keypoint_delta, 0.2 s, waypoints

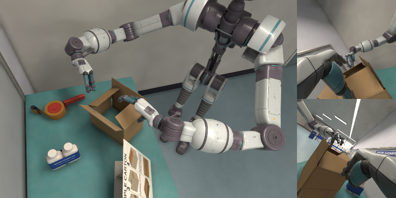R -212 918 747, 23 81 -53, 35 -58 -73, 0, tips 19 61 145, 34 58 154, 4 61 154. L 13 872 595, -52 77 37, 63 64 -44, 119, tips 22 14 152, 30 -130 153, 6 -130 155. Base. Camera 1137, 9 79 61, 99 -11 0

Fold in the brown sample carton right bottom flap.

R516529496499500500499500500t496488504i502507501m499503502 L501529505500500501501500502t500500500i500500499m500500500 B500500500
